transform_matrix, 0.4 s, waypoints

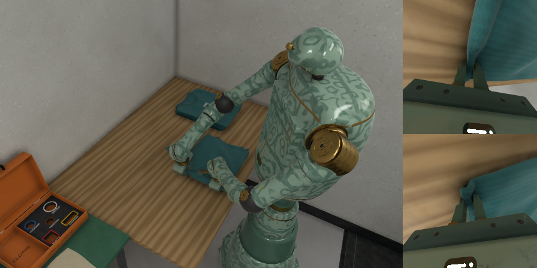R 414 -205 19, -17 -28 -95, -49 -81 33, 16. L 258 -106 18, -17 -28 -95, -49 -81 33, 16. Base. Camera 483 854 1203, -9 -74 -66, -100 7 6
right matrix: 0.853 -0.493 -0.172 0.414 -0.522 -0.806 -0.278 -0.205 -0.001 0.327 -0.945 0.019; gripper: 0.016
left matrix: 0.856 -0.488 -0.170 0.258 -0.517 -0.810 -0.278 -0.106 -0.002 0.326 -0.946 0.018; gripper: 0.016
base: 0.000 0.000 0.000

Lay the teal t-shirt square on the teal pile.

right matrix: 0.853 -0.493 -0.172 0.412 -0.522 -0.806 -0.278 -0.209 -0.002 0.327 -0.945 0.018; gripper: 0.009
left matrix: 0.856 -0.489 -0.167 0.255 -0.517 -0.810 -0.277 -0.108 0.000 0.324 -0.946 0.018; gripper: 0.009
